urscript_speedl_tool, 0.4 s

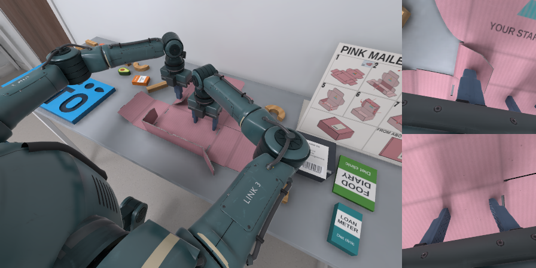R 8 528 452, 1 100 1, 88 0 -48, 69. L -96 498 578, 0 100 0, 88 0 -48, 0. Base. Camera 1303, -1 80 61, 100 1 0

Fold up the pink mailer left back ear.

speedl(in_tool([0.000, 0.000, 0.000, 0.00, 0.00, 0.00]), a=5) # right
rq_move(93) # right
speedl(in_tool([0.000, 0.020, 0.058, 0.00, 0.00, 0.00]), a=5) # left
rq_move(255) # left
set_base([0.000, 0.000, 0.000])
